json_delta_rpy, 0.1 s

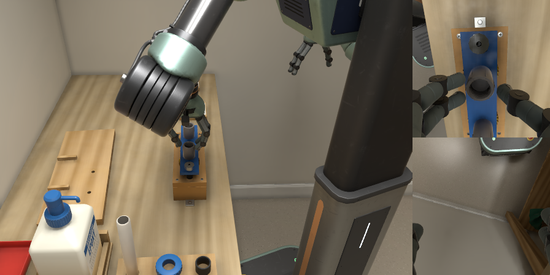R 395 -212 188, 0 0 -100, 0 100 0, 126, tips 0 -75 146, 12 74 147, -12 74 147. L 189 314 149, 0 -2 -100, 42 91 -2, 34, tips 0 26 145, 12 -26 147, -12 -25 146. Base. Camera -568 579 751, 74 -31 -59, -38 -93 1

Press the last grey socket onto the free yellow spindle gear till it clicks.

{"left": {"position": {"x": -0.1, "y": 0.1, "z": 1.8}, "grip": 0.28, "thumb": {"thumb_x": 0.0, "thumb_y": 1.2, "thumb_z": 0.4}, "middle": {"middle_x": 0.0, "middle_y": -1.4, "middle_z": 0.3}}}
